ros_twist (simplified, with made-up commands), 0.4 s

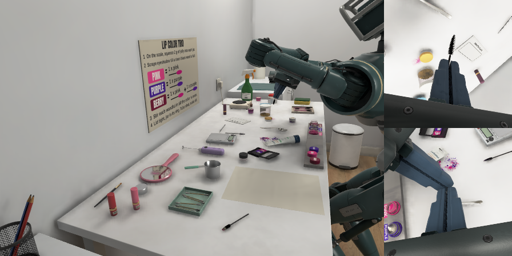R 439 19 183, -26 72 -64, 94 34 -1, 2. L 423 47 173, 50 -2 -87, 70 60 39, 2. Base. Camera -275 1166 458, 73 -60 -32, -65 -76 -5

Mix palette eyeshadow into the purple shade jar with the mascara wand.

right_twist: {linear: {x: 0.000, y: 0.000, z: 0.000}, angular: {x: 0.00, y: 0.00, z: 0.00}}
right_gripper: {position: 0.000}
left_twist: {linear: {x: 0.000, y: 0.000, z: 0.000}, angular: {x: 0.00, y: 0.00, z: 0.00}}
left_gripper: {position: 0.016}
cmd_vel: {linear: {x: 0.000, y: 0.000}, angular: {z: 0.000}}
